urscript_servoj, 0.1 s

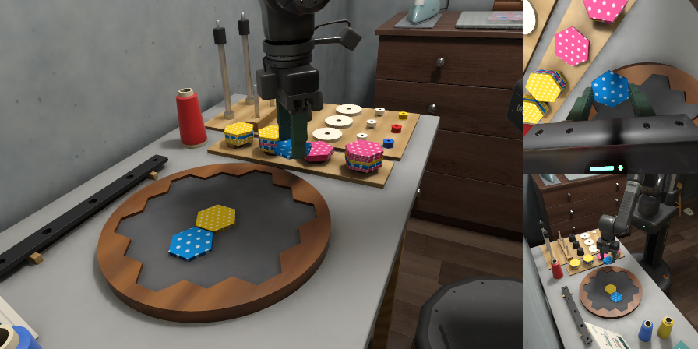R joints -17 51 84 0 45 -4, 579 88 84, -1 0 -100, -35 94 0, 54. Torso joints 508. Camera 556 608 334, 12 -85 -51, -99 -10 -7
servoj([-0.2923, 0.8904, 1.4649, -0.0041, 0.7909, -0.0662])
rq_move(130)
set_torso([0.508])

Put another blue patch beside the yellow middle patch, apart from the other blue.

servoj([-0.3566, 0.9393, 1.3669, -0.0011, 0.8335, -0.1405])
rq_move(140)
